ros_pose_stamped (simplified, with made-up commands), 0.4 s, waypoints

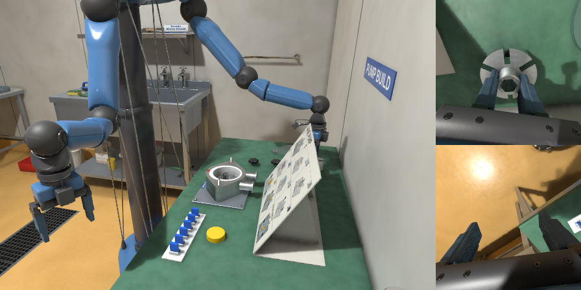R 356 -560 160, 0 0 -100, 10 99 0, 94. L 621 339 79, 0 0 -100, -11 99 0, 33. Base. Camera 995 -783 596, -57 72 -38, 79 62 -2
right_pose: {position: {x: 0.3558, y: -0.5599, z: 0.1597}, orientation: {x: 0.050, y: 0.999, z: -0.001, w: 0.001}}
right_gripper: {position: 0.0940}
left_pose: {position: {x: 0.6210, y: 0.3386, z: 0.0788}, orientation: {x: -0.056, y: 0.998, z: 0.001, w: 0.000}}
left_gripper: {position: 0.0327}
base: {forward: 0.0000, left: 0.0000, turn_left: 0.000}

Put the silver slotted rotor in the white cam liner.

right_pose: {position: {x: 0.3537, y: -0.5609, z: 0.1600}, orientation: {x: 0.050, y: 0.999, z: -0.001, w: 0.003}}
left_pose: {position: {x: 0.5182, y: 0.2243, z: 0.1238}, orientation: {x: -0.144, y: 0.990, z: 0.001, w: 0.000}}
left_gripper: {position: 0.0000}
base: {forward: 0.0000, left: -0.0001, turn_left: 0.000}
